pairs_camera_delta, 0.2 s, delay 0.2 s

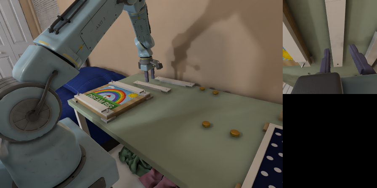R 35 -79 838, 10 90 42, 60 -39 70, 42. Base. Camera 341, -10 -90 -42

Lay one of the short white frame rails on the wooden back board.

position x=+0 y=+8 z=+4 rotation rx=+0.3 ry=+2.1 rz=+0.9
